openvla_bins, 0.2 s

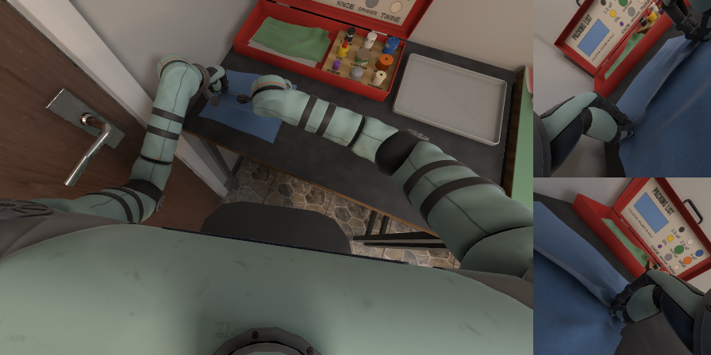R 46 -231 630, 7 19 98, 41 -90 15, 0, tips 13 29 105, 18 37 104, 4 36 104. L -135 -276 646, 7 18 98, -41 90 -14, 0, tips 13 -32 105, 18 -44 106, 3 -42 107. Base. Head 8 66. Camera 548, -2 -30 -95

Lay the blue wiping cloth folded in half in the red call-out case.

128 128 127 128 128 128 1 126 113 137 130 142 136 127 141 132 128 127 126 127 128 128 0 128 128 128 128 128 128 128 128 128 128 128 128 128 128
